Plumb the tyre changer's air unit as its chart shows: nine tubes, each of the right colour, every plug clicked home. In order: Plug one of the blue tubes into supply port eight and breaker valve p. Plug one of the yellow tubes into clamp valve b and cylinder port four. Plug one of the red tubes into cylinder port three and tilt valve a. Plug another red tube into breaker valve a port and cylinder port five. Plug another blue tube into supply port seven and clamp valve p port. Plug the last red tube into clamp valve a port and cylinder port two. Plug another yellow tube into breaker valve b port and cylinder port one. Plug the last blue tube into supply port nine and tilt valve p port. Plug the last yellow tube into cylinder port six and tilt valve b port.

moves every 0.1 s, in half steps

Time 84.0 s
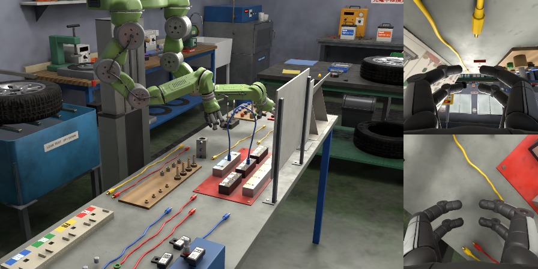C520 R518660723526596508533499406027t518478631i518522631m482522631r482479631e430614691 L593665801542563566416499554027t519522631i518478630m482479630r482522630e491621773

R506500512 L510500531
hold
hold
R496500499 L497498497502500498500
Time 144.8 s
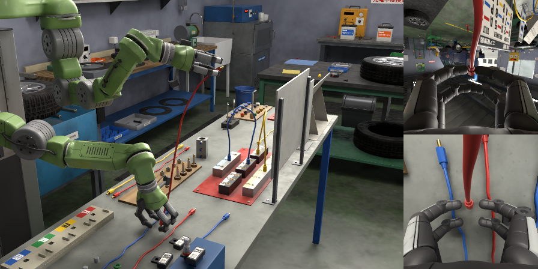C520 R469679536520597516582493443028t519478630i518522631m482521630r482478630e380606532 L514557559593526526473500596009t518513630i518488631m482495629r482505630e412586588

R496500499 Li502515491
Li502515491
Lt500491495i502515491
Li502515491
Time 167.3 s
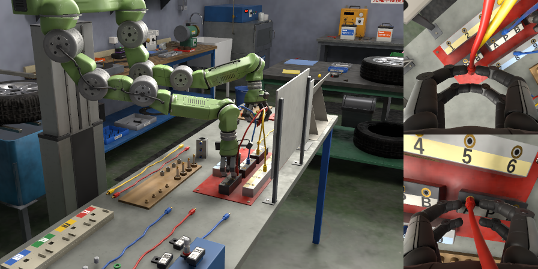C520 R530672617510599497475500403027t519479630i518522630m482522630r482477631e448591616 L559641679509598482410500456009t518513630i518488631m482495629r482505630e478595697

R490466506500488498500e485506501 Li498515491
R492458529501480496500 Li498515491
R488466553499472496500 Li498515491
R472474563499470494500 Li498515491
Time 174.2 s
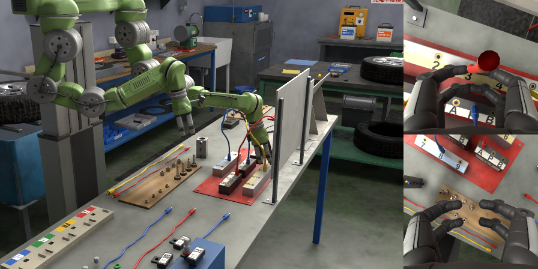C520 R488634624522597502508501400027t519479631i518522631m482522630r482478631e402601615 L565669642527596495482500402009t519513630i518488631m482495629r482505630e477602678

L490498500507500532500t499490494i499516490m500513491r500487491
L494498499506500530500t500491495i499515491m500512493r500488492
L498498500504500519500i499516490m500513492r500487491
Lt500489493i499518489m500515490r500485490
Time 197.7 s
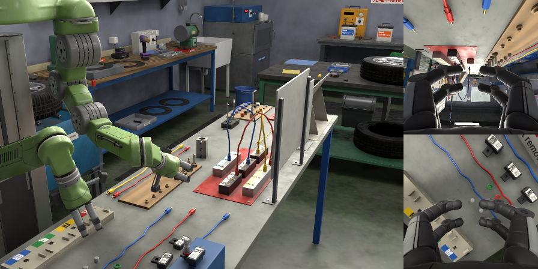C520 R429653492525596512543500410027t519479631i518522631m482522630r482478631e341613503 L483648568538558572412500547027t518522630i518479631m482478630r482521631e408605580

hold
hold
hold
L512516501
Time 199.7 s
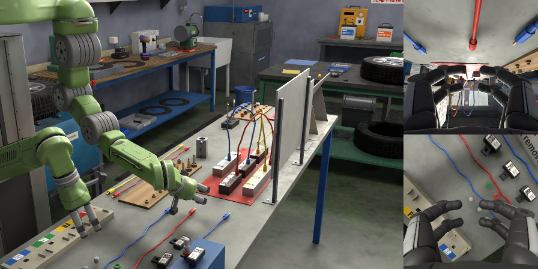C520 R428653491525596512543500410027t519479631i518522631m482522630r482478631e341613502 L495665563534562571410500543027t518522630i518479631m482478630r482521631e419610570

L497524503500502500500
L497546505500504500500
L497554503
L498548502
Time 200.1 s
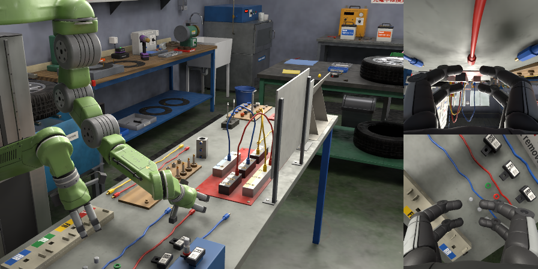C520 R428653491525596512543500410027t519479631i518522631m482522630r482478631e341613502 L495675564535561571410500544027t518522630i518479631m482478630r482521631e419612570

L498532502498502500500
L498514502
L498504502
hold
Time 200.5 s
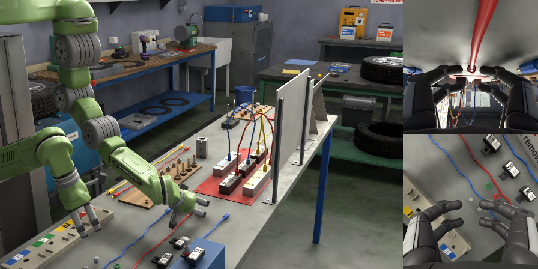C520 R428653491525596512543500410027t519479631i518522631m482522630r482478631e341613502 L495678564536562570411500545027t518522630i518479631m482478630r482521631e419613570

hold
hold
Lt500495500i500505500m500505500r500495500
hold
Li500505500m500505500r500495500
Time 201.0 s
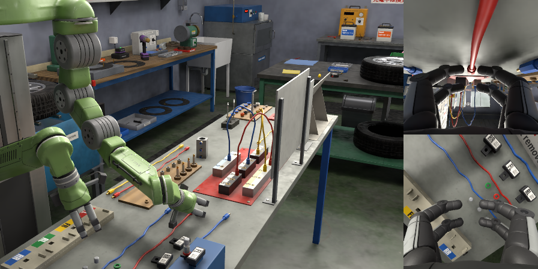C520 R428653490525596512543500410027t519479631i518522631m482522630r482478631e341613502 L495678564536562570411500545019t518517630i518482630m482482630r482518631e419613570

Lt500497500i500505500m500505500r500495500
Li500505500m500505500r500495500
Lt500498500i500505500m500505500r500495500
Lt500497500i500505500m500505500r500495500
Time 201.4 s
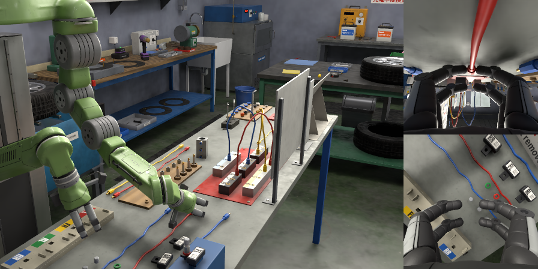C520 R428653490525596512543500410027t519479631i518522631m482522630r482478631e341613502 L495678564536562570411500545013t518515630i518486630m482487630r482513631e419613570

Lt500501500i500500501m500505500r500495500
Li500499500m500505500r500495500
Lm500505500r500495500
Lm500505500r500495500
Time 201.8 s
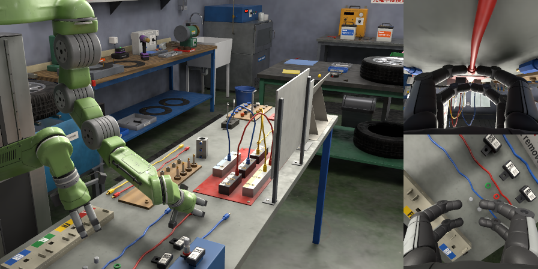C520 R428653490525596512543500410027t519479631i518522631m482522630r482478631e341613502 L495678564536562570411500545014t518516630i518486630m482493631r482507631e419613570

Lt500495498i500506497m500504497r500495497
Lt500490495i500514493m500511492r500489491
Lt500489495i500516492m500513491r500486490
R501500506 L500486500t500490495m500513492
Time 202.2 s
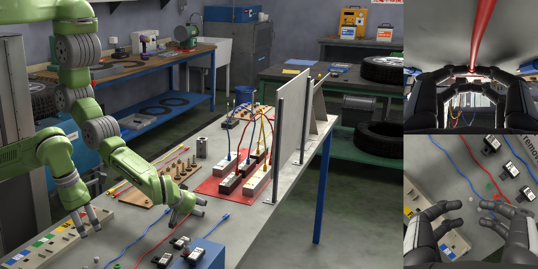C520 R428653491525596512543500410027t519479631i518522631m482522630r482478631e341613502 L495678564536562570411500545010t518514630i518488630m482494629r482505629e419613570

R507502516500498498500 L500466500
R514502528501496496500e506514491 L503438503502504498500
R520504539503496495500 L513412505505510497500
R524506546503496495500 L519398508507514495500t500490494i500516490m500513491r500486491
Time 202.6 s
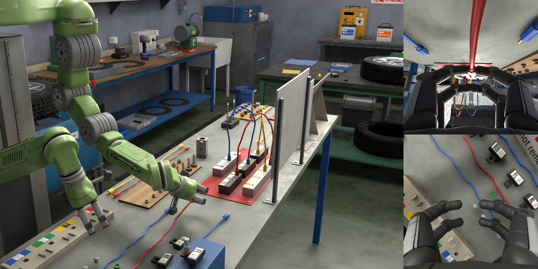C520 R432654497527595514545500411027t519479631i518522631m482522630r482478631e342615500 L497663564540560569413500550009t518513630i518488630m482494629r482505629e417612572

R526506547503496495500 L525394510509518496500t500488493i500519488m500516489r500483489
R524506546503494495500 L526396510510520494500t500486491i500522485m500519487r500481486
R524506546503494495500 L531396509510522492500t501484489i500524482m500521484r500479483
R526506549503494495500 L531398509510524492500t501482488i500527480m500523482r500477481
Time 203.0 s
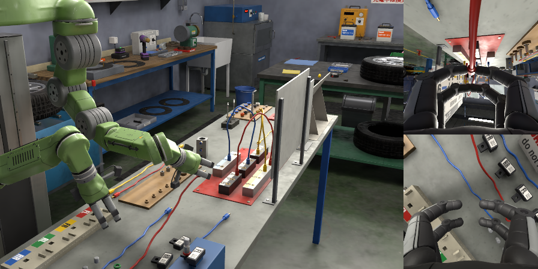C520 R438655507530594516548500413027t519479631i518522631m482522630r482478631e345617498 L504641566553554565422500563009t519513630i518488630m482495629r482505629e413608576

R526506547504496493500 L530398511510524492500t500481486i500529477m500525479r500474478
R526506547504496493500 L530398511510522490500
R524506546503494495500 L531396509510522490500
R524506546503494495500 L531398509508524490500t501482488i500527480m500524481r500476480
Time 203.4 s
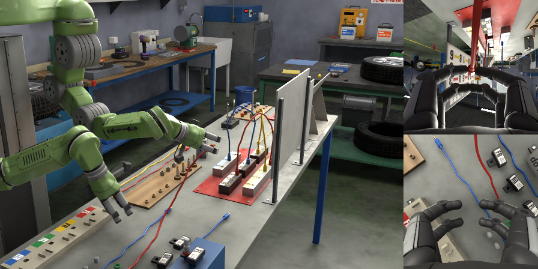C520 R444657517533593519552500414027t519479631i518522631m482522630r482478631e349618497 L511619568567546558434500575010t517514630i518488630m482494629r482505629e411605579

R526504547503494495500 L530398511508524490500t502483490i500525482m500522484r500479483
R526504547504494493500 L528398510508524490500t501483489m500522483r500478482
R526506547506496493500 L528396510507524489500m500522484r500478483
R524506546505496495500 L528396510507524489500t499487491i500521486m500517488r500483487
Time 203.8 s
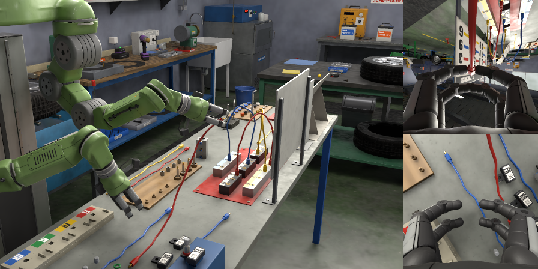C520 R450658528536591523555500416027t519479631i518522631m482522630r482478631e354619497 L518597570579539548448500586009t518513631i518488631m482494629r482505629e410602580

R524506546503494495500 L528396510507524489500t500490494i500516490m500513492r500487492
R525506544503494495500 L528400510505524489500i500517489r500487491
R523504542503496495500 L525406510505522489500t501488492i500520487m500516489r500484489
R520504537503496495500 L521414509504518491500i500519488m500515490
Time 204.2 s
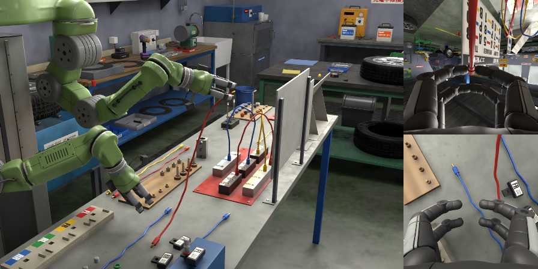C520 R456659537537589526558500418027t519479631i518522631m482522630r482478631e360620498 L525576571588531535463500593009t519513631i518488631m482494629r482505629e412599580

R517504535503496495500 L517424506502516492500t500490494i500516490m500513492r500487492
R514502528503496497500 L511434505502514492500t500491494i500515491m500512493r500488492
R511502525503498497500 L507444504501510494500
R508502520503498497500 L503454503501506496500t500491494
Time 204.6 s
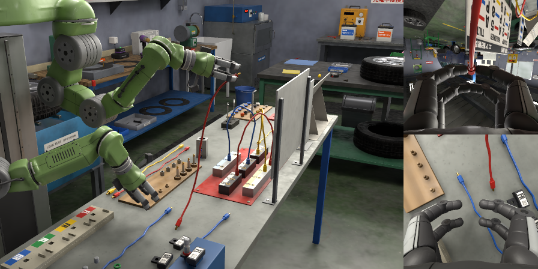C520 R459660542539588528559500419027t519479631i518522631m482522630r482478631e363621500 L528564572592527528471500596009t519513631i518488631m482494629r482505630e417598579

R507502516 L502460502
R506500512 L500470500500502498500
R503500507 L498480500
R501500504502498498500 L496488499
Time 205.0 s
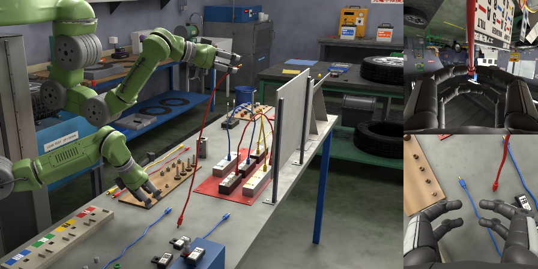C520 R461661545539587529560500420027t519479631i518522631m482522630r482478631e365621500 L528558572593526526473500596009t519513631i518488631m482494629r482505630e420596578

Re502512500 Le545534481
R498498500500500500500 L496496499
L498498500
hold
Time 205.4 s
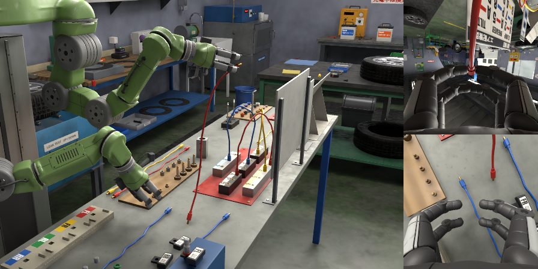C520 R461661545539587530560500420027t519479631i518522631m482522630r482478631e365622500 L529557572593526526473500596009t519513631i518488631m482494629r482505630e422597577

hold
hold
hold
hold
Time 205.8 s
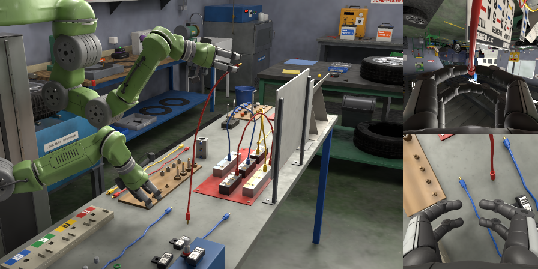C520 R461661545539587530560500420027t519479631i518522631m482522630r482478631e365622500 L528557572593526526473500596009t519513631i518488631m482494629r482505630e422597577

hold
hold
hold
hold
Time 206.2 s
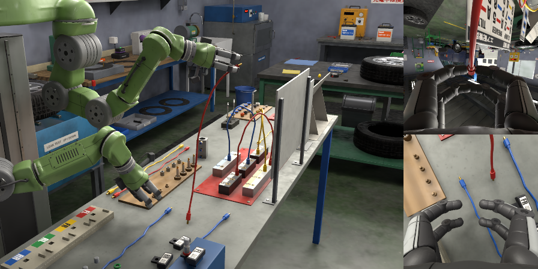C520 R461661545539587530560500420027t519479631i518522631m482522630r482478631e365622500 L529557572593526526473500596009t519513631i518488631m482494629r482505630e422597577

hold
R507504495498494502500
R517508489493488505500
R528514484490480508500
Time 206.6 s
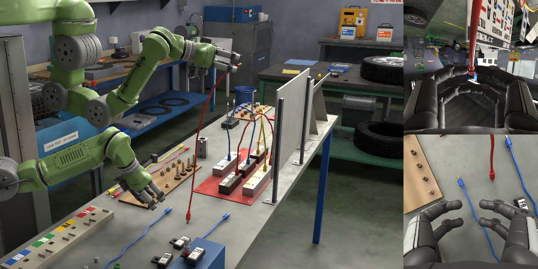C520 R463662544535589529565499424027t519479631i518522631m482522630r482478631e368622501 L528557572593526526473500596009t519513631i518488631m482494629r482505630e422597577

R537516480487476511500
R542518477485474511500
R544518475484472509500
R542518477482472508500
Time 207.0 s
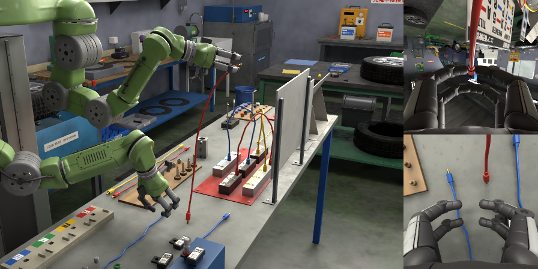C520 R472666540524594526577497437027t519479631i518522631m482522630r482478631e382619504 L529557572593526526473500596009t519513631i518488631m482494629r482505630e422597577

R542516477482474508500
R542516479482474506500
R541518481483474504500
R541526489483474504500
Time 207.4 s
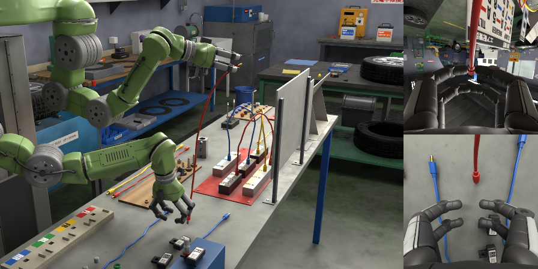C520 R482671535514598516590495456027t519479631i518522631m482522630r482478631e396615507 L528557572593526526473500596009t519513631i518488631m482494629r482505630e422597577

R540530503485478503500
R535532528492488500500 Li501515491
R526530549 Li501515491
R514518546 Li501515491
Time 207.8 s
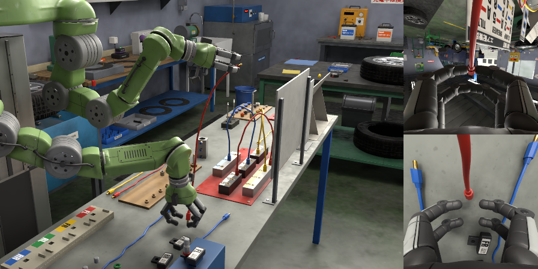C520 R489678541511599511593494464027t519479631i518522631m482522630r482478631e407610512 L529557572593526526473500596009t519513631i518488631m482494629r482505630e422597577

R506504530500500498500 Li501515491
R501498515 Li501515491
Li501515491
Li501515491
